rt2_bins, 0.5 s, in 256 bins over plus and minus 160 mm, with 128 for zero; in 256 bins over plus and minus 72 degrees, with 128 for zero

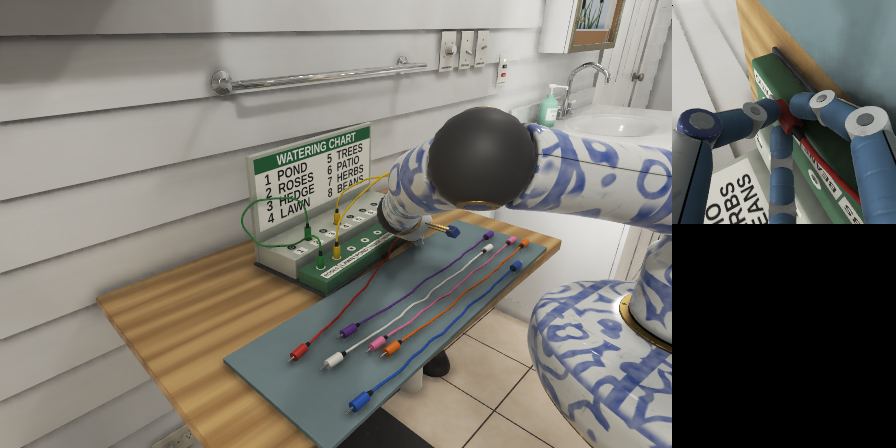R 574 -5 47, 54 -71 -45, 31 66 -68, 13, tips 0 -12 146, 14 5 146, -15 6 146. Base. Camera -53 631 446, 76 -50 -42, -56 -83 -1

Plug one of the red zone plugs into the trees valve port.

0 129 130 127 120 124 123 233 128 128 128 128 128 128 129 128 128 128 128 128
